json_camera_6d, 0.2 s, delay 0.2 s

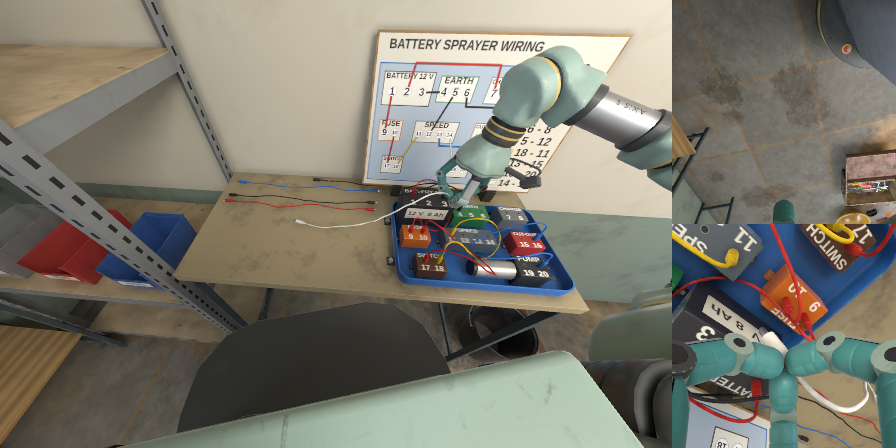R 263 -55 511, -16 65 74, -97 3 -24, 4, tips 0 -9 131, 9 5 132, -9 5 132. L -411 92 189, 0 64 77, 98 -13 11, 142, tips 0 82 147, 71 -41 147, -71 -41 147. Base. Head -10 50. Camera 530, 0 -64 -77
{"right": {"position": [0.263, -0.055, 0.511], "rotation": [0.174, 0.762, -0.624, -0.971, 0.027, -0.238], "gripper": 0.004, "thumb": [0.000, -0.009, 0.131], "index": [0.009, 0.005, 0.132], "middle": [-0.009, 0.005, 0.132]}, "left": {"position": [-0.411, 0.092, 0.189], "rotation": [-0.173, -0.756, 0.631, 0.985, -0.133, 0.110], "gripper": 0.142, "thumb": [0.000, 0.082, 0.147], "index": [0.071, -0.041, 0.147], "middle": [-0.071, -0.041, 0.147]}, "base": [0.000, 0.000, 0.000], "head": [-0.173, 0.874]}

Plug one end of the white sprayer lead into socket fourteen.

{"right": {"position": [0.385, -0.016, 0.539], "rotation": [0.172, 0.763, -0.623, -0.877, -0.169, -0.450], "gripper": 0.000, "thumb": [0.000, -0.007, 0.130], "index": [0.005, 0.003, 0.129], "middle": [-0.005, 0.003, 0.129]}, "left": {"position": [-0.411, 0.092, 0.189], "rotation": [-0.173, -0.756, 0.632, 0.985, -0.132, 0.111], "gripper": 0.142, "thumb": [0.000, 0.082, 0.147], "index": [0.071, -0.041, 0.147], "middle": [-0.071, -0.041, 0.147]}, "base": [0.000, 0.000, 0.000], "head": [-0.173, 0.874]}
